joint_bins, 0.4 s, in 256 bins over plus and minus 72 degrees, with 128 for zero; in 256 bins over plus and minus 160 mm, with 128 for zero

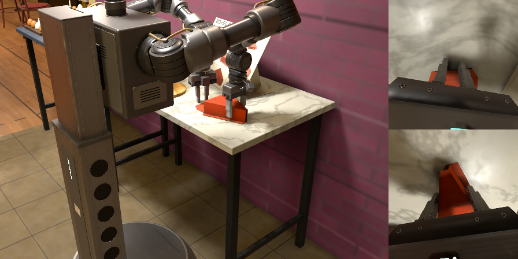R joints 105 13 -122 111 -57 4 92, 459 -112 827, -1 2 -100, -100 -6 1, 61. L joints 101 10 -118 109 -63 2 79, 457 93 812, 0 1 -100, 95 -30 0, 24. Torso joints 665. Base. Camera -537 -1165 1497, 53 71 -46, 79 -61 -2

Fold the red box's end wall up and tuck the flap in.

128 128 128 128 128 128 128 131 129 131 129 145 129 102 146 57 128 128 128 128
